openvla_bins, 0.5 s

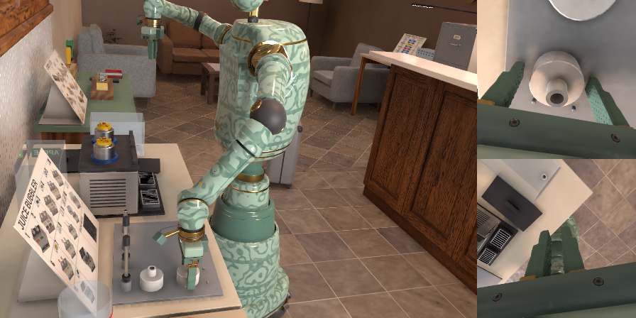R -366 -437 1818, -10 92 38, 33 -33 88, 14. L -135 307 1143, -10 92 39, -26 -40 88, 78. Base. Camera 762, 10 -92 -38

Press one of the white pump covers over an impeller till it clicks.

128 128 128 128 128 128 32 128 128 128 128 128 128 69 128 128 128
